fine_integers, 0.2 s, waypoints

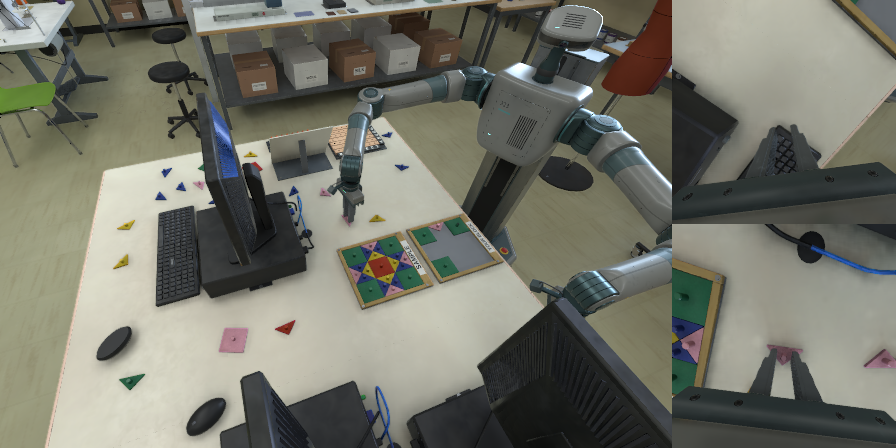R 726 -241 22, 0 0 -100, -19 -98 0, 26. L 661 477 90, 0 0 -100, -91 -41 0, 26. Base. Camera 1306 369 959, -42 -50 -76, -77 64 0
72635,-24118,2168,-31269,3014,0,2593,66067,47741,8965,26377,-16991,-15,2555,0,0,0

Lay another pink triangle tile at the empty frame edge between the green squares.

72610,-24118,2175,-31267,3012,5,693,66072,47762,8946,26384,-16994,-25,2555,4,-3,0
